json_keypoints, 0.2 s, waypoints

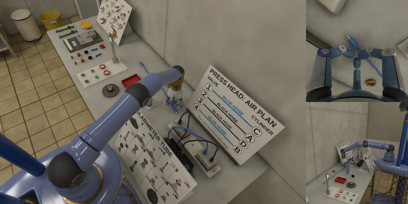R 668 144 26, -3 -9 -100, -13 99 -9, 9, tips 0 -15 127, 10 6 125, -10 6 125. Base. Camera 160 -317 982, 35 47 -81, 80 -60 0
{"arm": {"points": [672.0, 155.5, 144.9, 670.1, 129.7, 26.8, 666.4, 158.6, 24.2], "thumb": [0.0, -15.2, 127.2], "index": [9.9, 5.6, 124.7], "middle": [-9.7, 5.7, 124.8]}, "base": [0.0, 0.0, 0.000]}

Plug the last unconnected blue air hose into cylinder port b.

{"arm": {"points": [673.8, 166.7, 146.6, 674.0, 134.4, 29.1, 666.9, 176.0, 25.3], "thumb": [0.0, -22.2, 133.2], "index": [19.0, 10.6, 132.7], "middle": [-18.7, 10.7, 132.8]}}
